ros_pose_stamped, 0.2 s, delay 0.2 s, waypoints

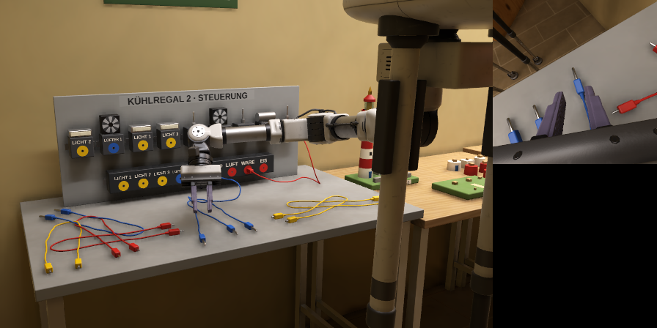R 627 335 81, -62 23 -75, 35 94 0, 28. Base. Camera -535 809 508, 86 -45 -24, -46 -89 0
pose: {position: {x: 0.6269, y: 0.3354, z: 0.0810}, orientation: {x: -0.166, y: -0.921, z: -0.062, w: 0.346}}
gripper: {position: 0.0279}
base: {forward: 0.0000, left: 0.0000, turn_left: 0.000}

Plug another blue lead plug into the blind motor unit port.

pose: {position: {x: 0.6215, y: 0.3382, z: 0.0730}, orientation: {x: -0.167, y: -0.922, z: -0.063, w: 0.345}}
base: {forward: -0.0006, left: -0.0003, turn_left: 0.000}
